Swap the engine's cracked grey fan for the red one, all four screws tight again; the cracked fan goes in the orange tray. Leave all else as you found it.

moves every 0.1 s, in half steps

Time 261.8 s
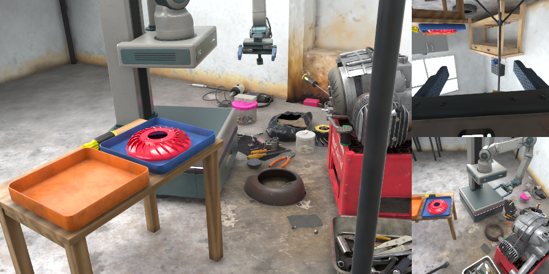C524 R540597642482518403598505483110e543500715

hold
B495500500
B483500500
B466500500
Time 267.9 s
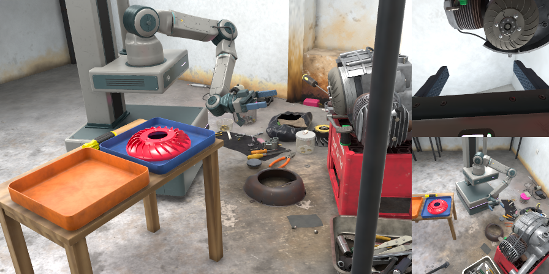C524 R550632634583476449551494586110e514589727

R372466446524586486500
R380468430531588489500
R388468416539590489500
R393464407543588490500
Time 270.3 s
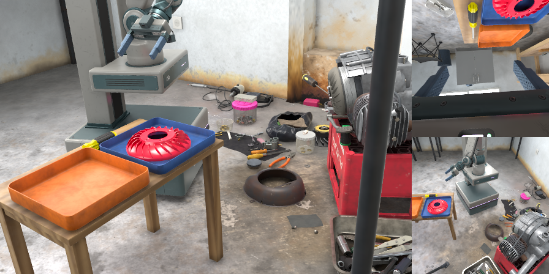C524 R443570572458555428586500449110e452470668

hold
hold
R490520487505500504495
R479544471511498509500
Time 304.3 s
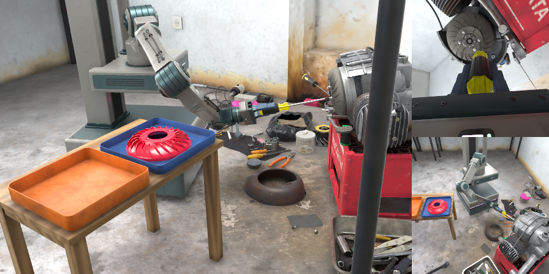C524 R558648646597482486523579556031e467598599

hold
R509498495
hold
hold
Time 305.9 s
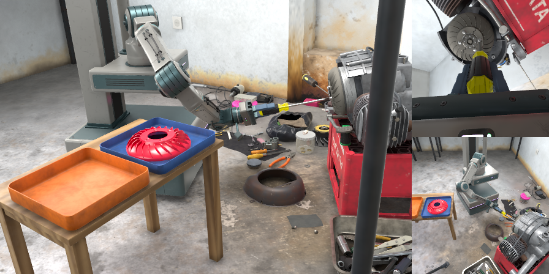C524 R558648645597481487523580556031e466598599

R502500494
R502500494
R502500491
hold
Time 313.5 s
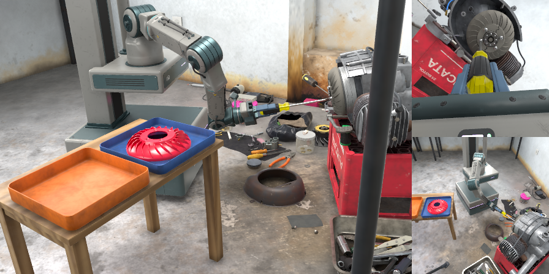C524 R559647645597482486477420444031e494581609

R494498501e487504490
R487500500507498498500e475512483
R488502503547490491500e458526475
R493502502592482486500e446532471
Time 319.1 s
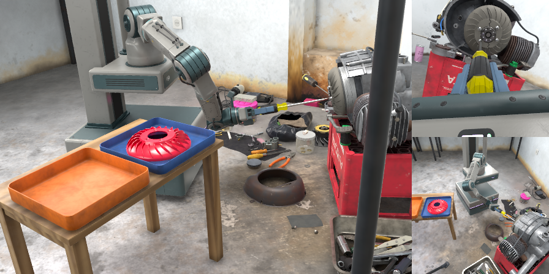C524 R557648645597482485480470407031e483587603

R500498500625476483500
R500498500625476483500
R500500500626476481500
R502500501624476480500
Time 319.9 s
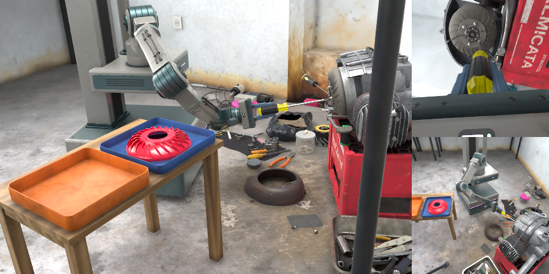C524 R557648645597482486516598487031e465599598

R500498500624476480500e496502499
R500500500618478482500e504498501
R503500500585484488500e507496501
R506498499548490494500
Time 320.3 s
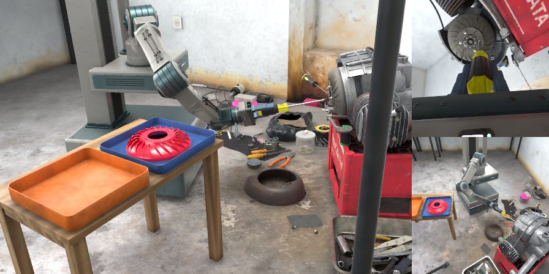C524 R558648645597482486523581555031e465598598

R506498499518496496500
R503498502
R504498505
R504496505
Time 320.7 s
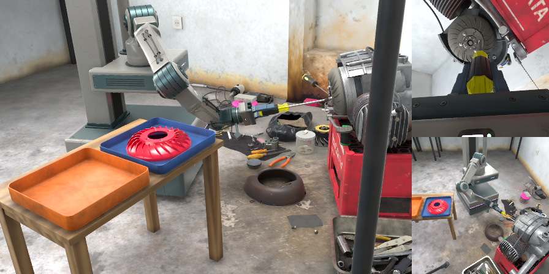C524 R558648645597482485523578559031e465599599

R504496505
R504496505
R501498506
R501498506
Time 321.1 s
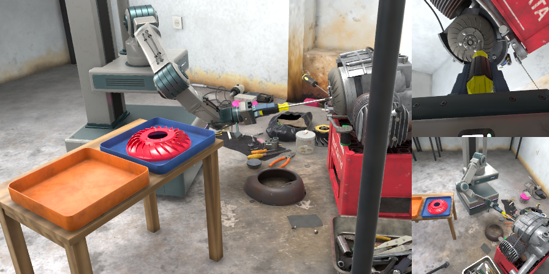C524 R558648646597482485524578558031e465599599

R504498501
R506498495
hold
R502498497500498500500
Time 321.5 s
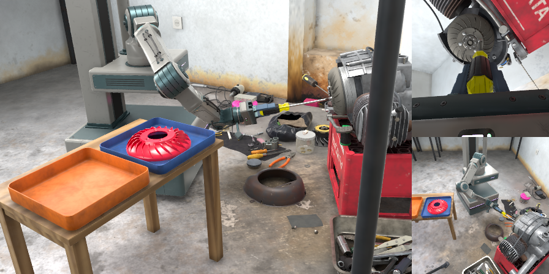C524 R559648645597482486523578558031e466599599

hold
hold
R504500498458508505500
R503500500413516511500
R503502500389520515500
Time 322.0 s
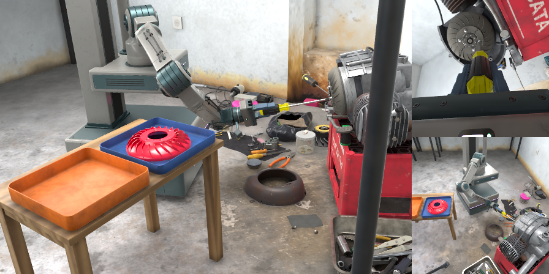C524 R559648646597482485522591535031e469597599

R503500500387520516500
R504500498385520517500
R504500498385520517500
R504500498385520517500
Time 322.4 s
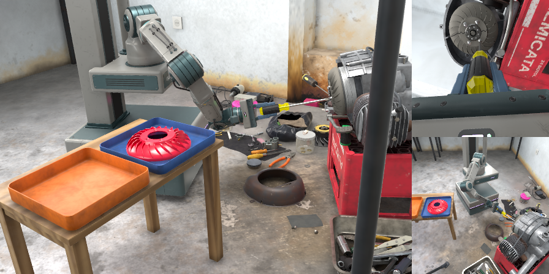C524 R559648646597482486511590458031e479591602

R504502498385520517500
R504500498385520517500
R502500497385520517500
R502498497387520518500e549468528
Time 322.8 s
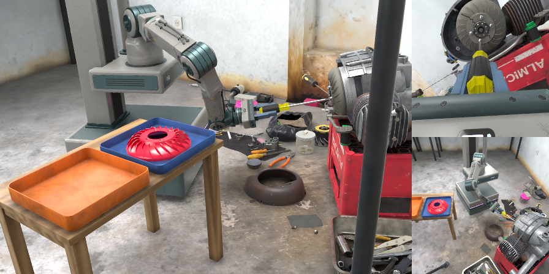C524 R559648645597481486493534406031e490584607

R502498497387520516500e529480518
R502498497387520516500e506492502
R502496497387522516500e498494496
R502494497385522517500e497498498
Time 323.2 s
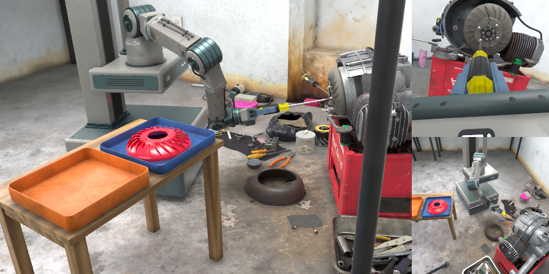C524 R559648645597482486479458412031e493582609

R502494497392520515500e502496501
R504496498430512509500e500498500
R503498500470506502500
R494500501493502499500e491504493
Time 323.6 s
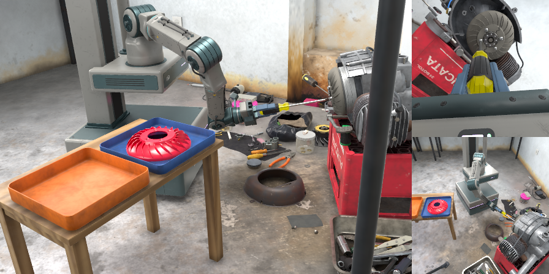C524 R558647645597482486477419445031e493582609

R487500500505498496500e478512486
R488500503547490491500e458524475
R495500504592482486500
R499498502619478484500
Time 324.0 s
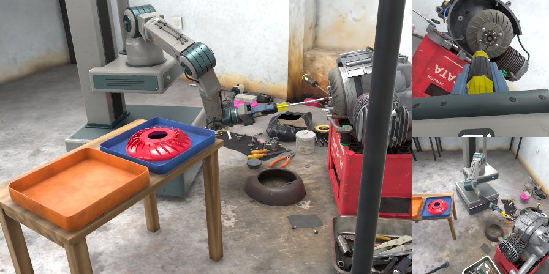C524 R557648645597481486477441423031e486586605

R500498500625476483500e449528478
R502498501625476483500
R502500501623476482500
R500500503623476482500
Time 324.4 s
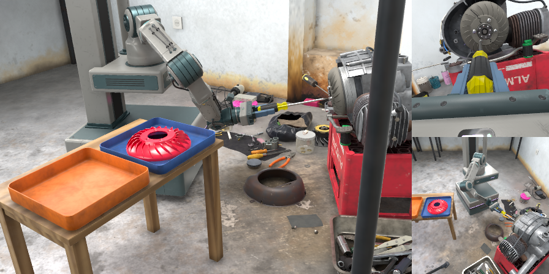C524 R557648646597482486490523403031e476592601

R500500503623476482500
R500498503625476483500
R500498500626476481500e464522495
R500498500626476481500e477514497
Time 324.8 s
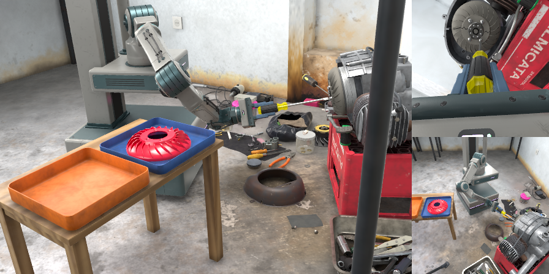C524 R557648646597482485510589456031e466598599

R500500500626476481500e497502500
R500500500623476482500e496502499
R500500500618476482500e504498501
R503498500585484488500
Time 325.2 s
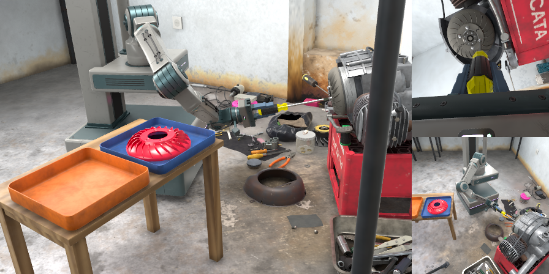C524 R557648646597482486522589540031e465599599

R506496499548492494500
R505498496518498496500
hold
R502500494500500500500
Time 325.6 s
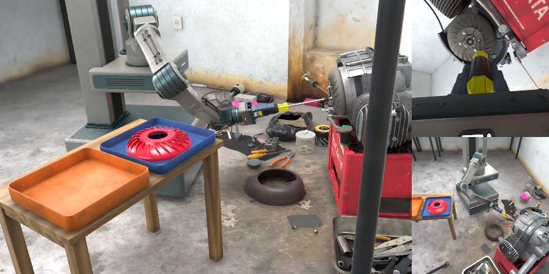C524 R558648646597481486523577559031e464599599

R502500494
R503500492
R503500492
R502500491
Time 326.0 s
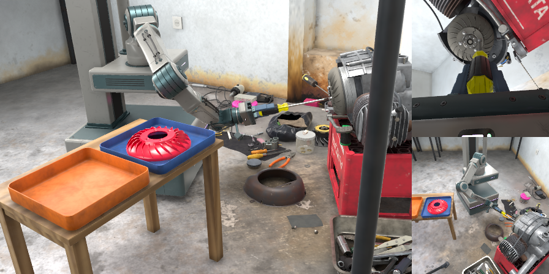C524 R558648645597481487523577559031e464599598

R503500492
R507498498
R508498503
R505498504
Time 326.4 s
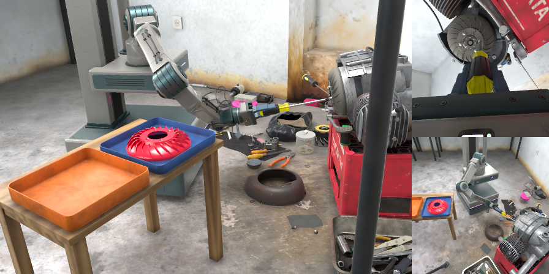C524 R559648645597482486523578559031e465599599

hold
hold
R504498501457508507500
R503500502415516512500
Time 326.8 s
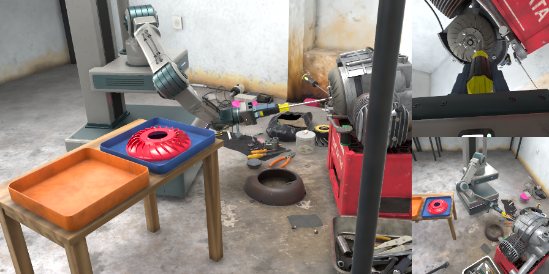C524 R559648645597482486523583551031e466598599

R503500502389522515500e558464510
R504502501387522516500
R503500500385522517500
R504500498385520517500
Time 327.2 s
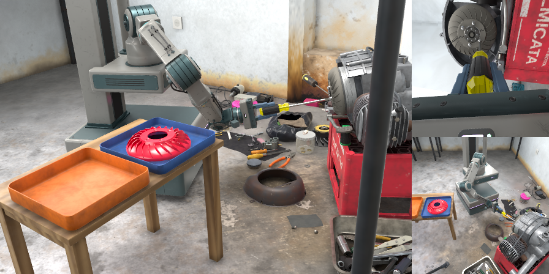C524 R559648646597481485515596476031e477592601

R504500498387520518500
R504500498388520517500
R504500498387522516500
R502500497385522517500
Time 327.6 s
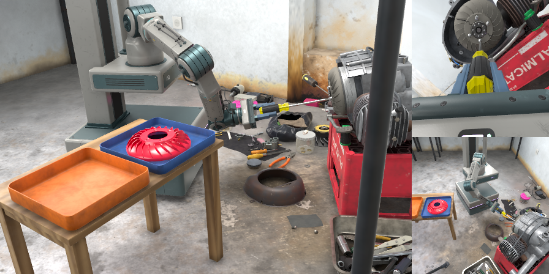C524 R559648645597481486497552415031e488586606

R502498497385522517500e543472523
R502498497387520518500e523482513
R502498497388520517500e509490505
R502496497387522516500e503492500
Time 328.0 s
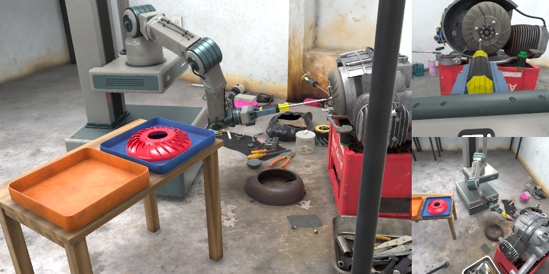C524 R558648645597482486482476405031e493582609

R503496500385522517500e502498501
R503494500392520515500e494500495
R503496500430514509500
R503498500469506504500
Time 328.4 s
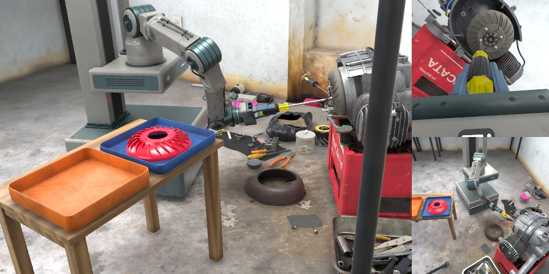C524 R558648645597482486477420444031e493582608

R494500501e489508494
R487500500507498498500e474516485
R488500503549490492500e458522475
R496500502594482487500e446528471
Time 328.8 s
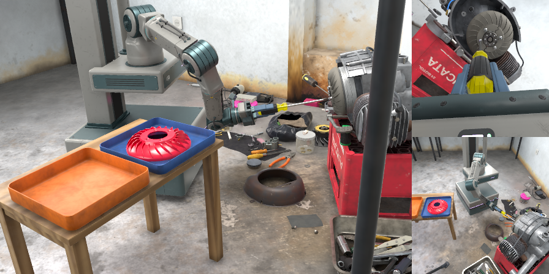C524 R557648645597482486477426437031e489584606

R500500500619478484500
R500500500623476482500e450528479
R500500500623476482500
R500498500625476483500
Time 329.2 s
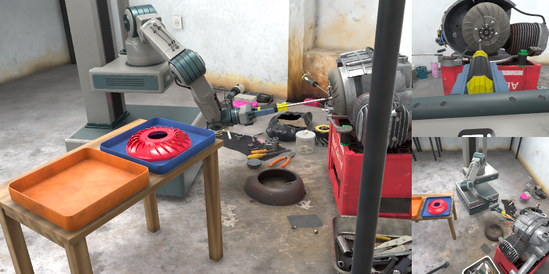C524 R557648645597482486486501401031e478590601

R500498500626476481500
R502498501626476481500
R500500500623476482500
R500500500623476482500
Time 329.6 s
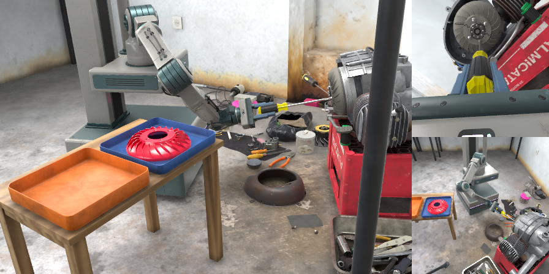C524 R557648645597482486505578437031e467597599

R500500500624476480500e477516497
R500500500626476481500e498502499
R500498500625476483500e504494498
R500498500619478484500e506494499
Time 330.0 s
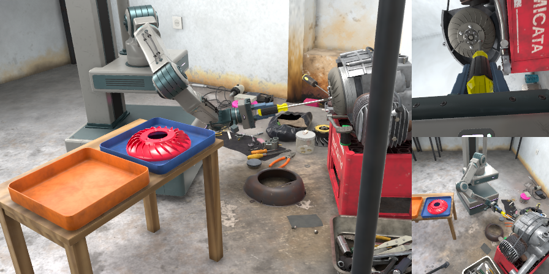C524 R557648645597482486521596520031e464599598

R503498500585484488500
R506500499546490493500
R504498501518496496500
R505498504
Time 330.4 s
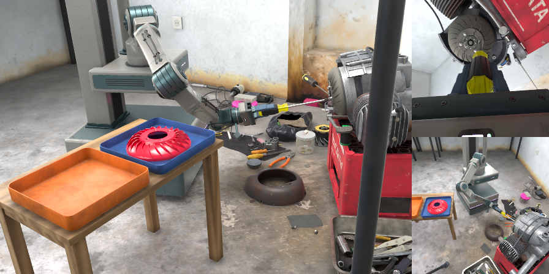C524 R558648645597482486523578558031e464599598

R504496505
R504496505
R504496505
hold
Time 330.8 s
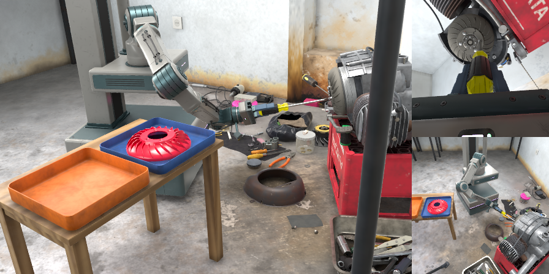C524 R558648646597482485523578559031e464600599

R501498506
R501496506
R504498501
R506498495
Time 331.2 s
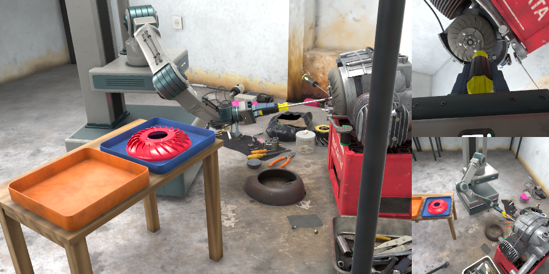C524 R558647646597482484523578559031e465600599

R505500494
hold
hold
hold
